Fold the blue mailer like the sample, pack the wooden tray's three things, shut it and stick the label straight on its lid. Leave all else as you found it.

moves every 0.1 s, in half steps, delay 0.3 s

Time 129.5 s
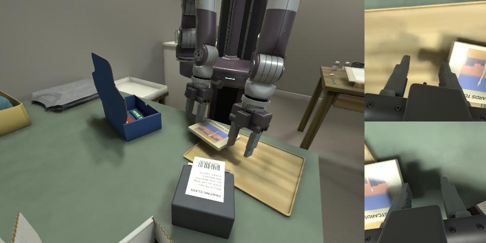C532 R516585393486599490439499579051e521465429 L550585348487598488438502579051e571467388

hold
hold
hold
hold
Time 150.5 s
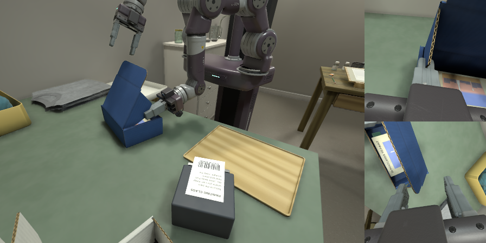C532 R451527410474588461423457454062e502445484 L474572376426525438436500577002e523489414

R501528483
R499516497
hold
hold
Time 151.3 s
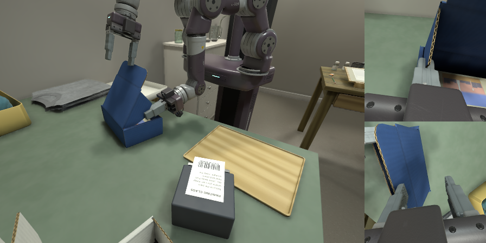C532 R453533395483593467428466440065e496453470 L474572376426524438436500577002e523489414

R533534528
R533544528503500499500
R527550523504500495497
R520558518504500495500
R516564514505500498491
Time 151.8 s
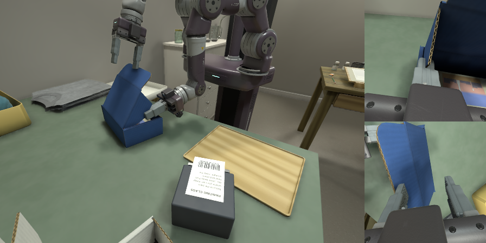C532 R457538398482593467428465441064e497452471 L474572376425523438436500577002e523489414

R507562508507500499500
R498556499506500496506 L500496500
R490544493503500497500
R486532492
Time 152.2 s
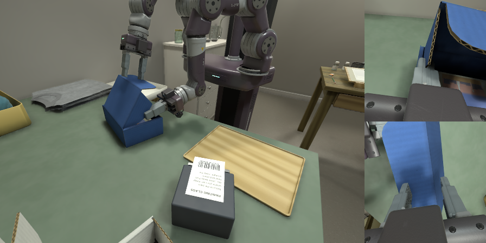C532 R461549401484594470427468440051e497453469 L474572376425523438436500577002e523490414

R492518494
R498508499
hold
R502502501500500500497
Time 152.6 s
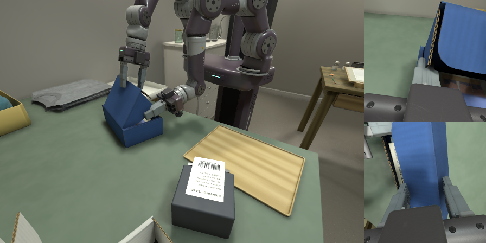C532 R458557399486595472426471439057e493458463 L474572376425524438436500577002e523489414

hold
R503500503
R509490509
R516480514
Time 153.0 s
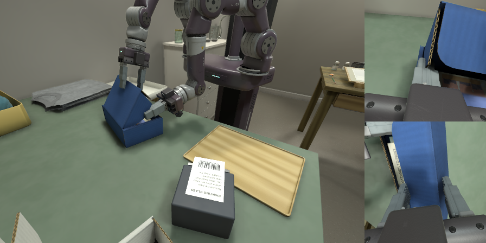C532 R458557399485595472427470439055e493458463 L474572376425524438436500577002e523489414

R514484513
hold
R503498503
hold
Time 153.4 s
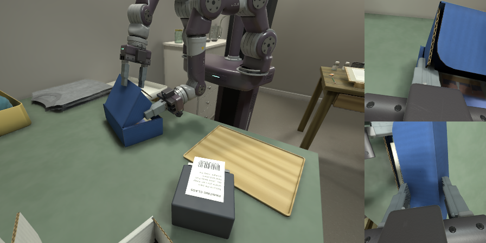C532 R460555401485595472426470439055e495457465 L474572376425523439437499577002e523489414

hold
hold
L501498498499498497524
hold
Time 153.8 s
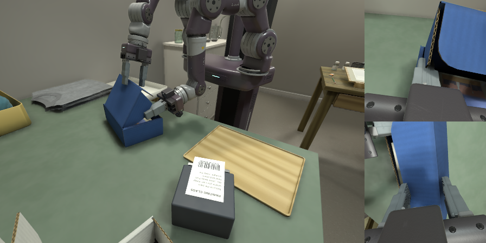C532 R460554401485595472426470439055e495456465 L474572376425524439437499577002e523489414

hold
R502500501500500500503
hold
hold
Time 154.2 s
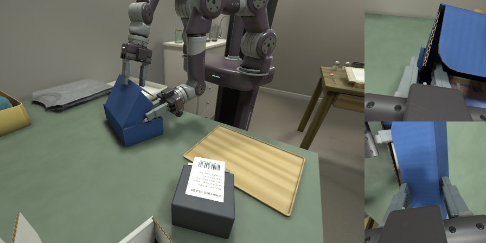C532 R460554401485595472426471439055e495456465 L474572375425524438436500577026e523489414

L513496510
L532490527
L546484538501500498495
L554482542502504496500
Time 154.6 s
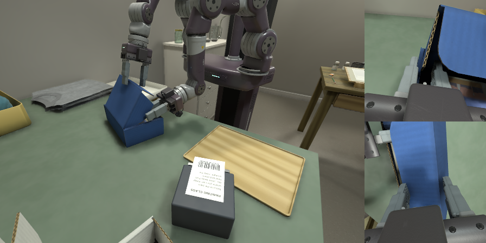C532 R460554401486595472426471439058e495456465 L475571376425524438436500577026e523488415

L546486525504508491491
L527496499507514484500
L513500482512520479495
L511502476514522478500
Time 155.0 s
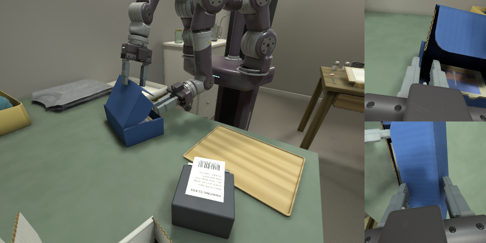C532 R460554401486595472426471439058e495456465 L485568383425528441438501579013e527483418

L512500479513520480500
L510500483512518483500
L507500490509512489500
hold
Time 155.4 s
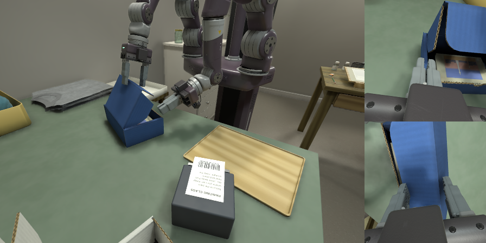C532 R460554401486595472426471439058e495456465 L487569379423545455451502587006e536474408

L500498500501500498504
L502498501500500500504
L502498501500500500497
hold
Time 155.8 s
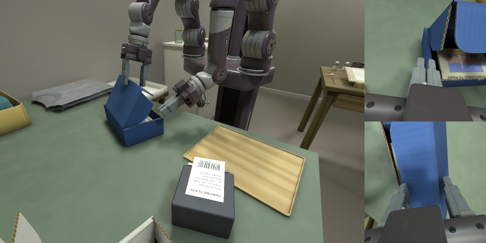C532 R460554401486595472426471439058e495456465 L488569377423550461455500589009e539471405

L499498502
hold
hold
hold
L476512480499502502500
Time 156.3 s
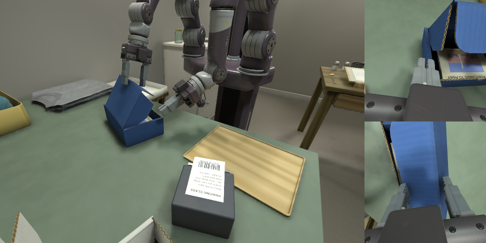C532 R460554401486595472426471439058e495456465 L488569377423550461455500589004e539471405

L454524466499504502500
L455526478
L471522500500502500500
L487522510
L497526507
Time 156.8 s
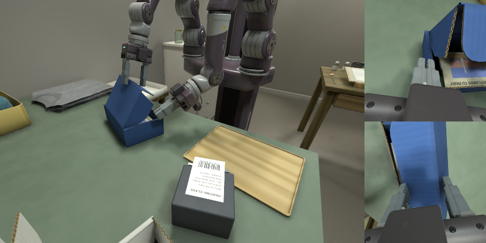C532 R461554401485595472426471439058e495456465 L483572374422550462456500590004e537475403

R502502501498504499500 L500526504
R501508498496508498500
R499520497 L502524505
R497532497496500500500
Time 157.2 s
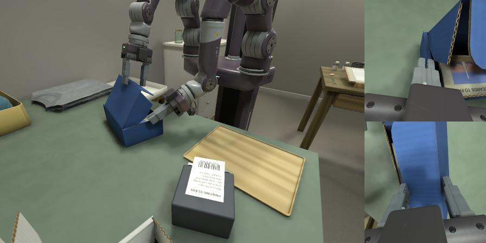C532 R461554401485595472426471439058e495456465 L479575373421548462457500590003e533479402

R500538500492500503500
R503540503491500505500
R505542504491498505500
R505542504491498505500
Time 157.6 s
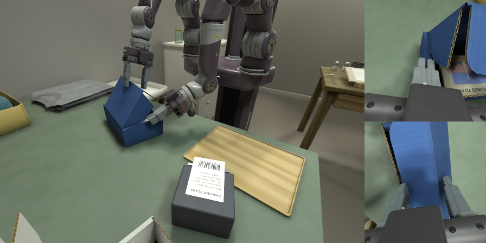C532 R461558401485594470424469442058e495457464 L479575373420547462457500590003e533480401

R504536502490498502500
R504530502492498503497
R501524503494498504500
R501522503495498502500
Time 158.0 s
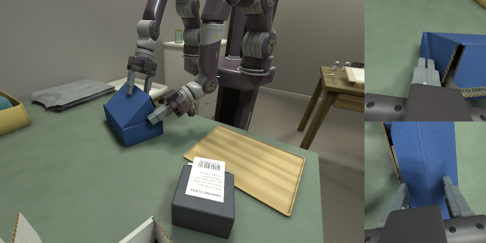C532 R463566402481591463426462444059e494460462 L479575373420547462457500590003e533480401

R499520502498500499500
R497518501502500496500
R497514501
hold
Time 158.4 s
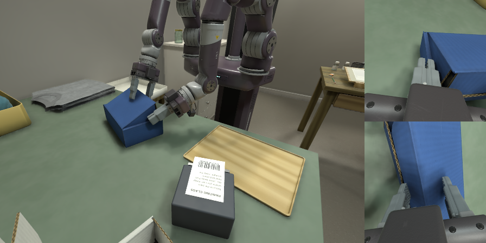C532 R464570403479589460428458445056e494462461 L479575373420546462457500590003e533480402

hold
R496502498
hold
hold
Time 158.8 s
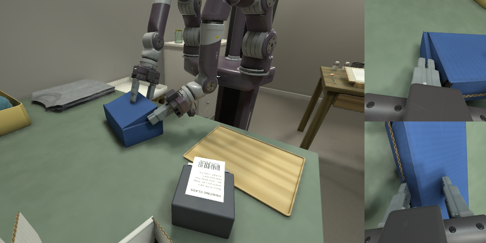C532 R464573403479589460428459445056e494464461 L479575373420547462457500590003e533480402

R496502498507502494514
R500504500512502492500
R502506501517504492500
R504502502519504493516
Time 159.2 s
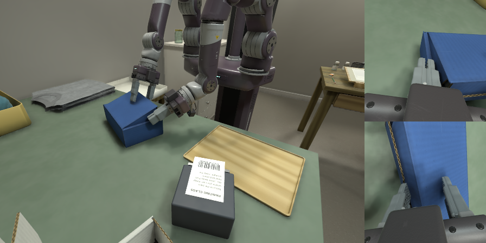C532 R464573403480590460428459444056e494464461 L479575373420547462457500590003e533480402

R507504508519504491500 L508504501
R513508510520502489500 L516484498503500493507
R513514510517502490500 L520474489496498494500
R511522509512500492500 L522472481489496495507
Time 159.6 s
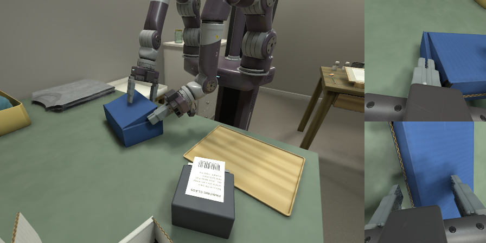C532 R465573404484594471424469442086e493464459 L479575373420547462457500590003e533480402

R507526508 L530472472481494494500
R505526504502500496503 L540470461474490490504
R505530504 L545468452468488488500
R503534503 L545470452467488485500
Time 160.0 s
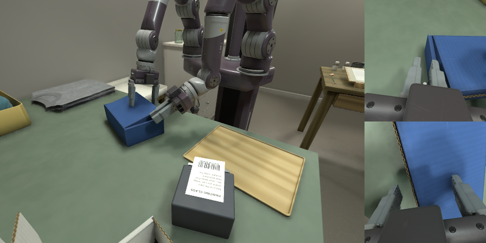C532 R467576405490598482422481440086e493467456 L482572371422549460456503590017e537475402

R503534503 L543480458468490483500
L537492466469492482503
R505520504506498492500 L534502473470494480500
R504502506506498492500 L534506478470494478500
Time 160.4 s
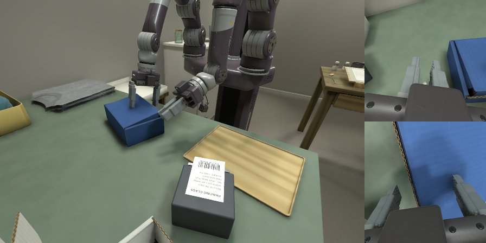C532 R467577405487597481422478441090e493467456 L492565362430545445451526583021e541471403

R497488507503498493497 L535506481471494476500
R486472511501500494485 L535504485471494476500
R466450518497500497500 L538502489471494476500
R447434525498500499471 L538504489474494475504
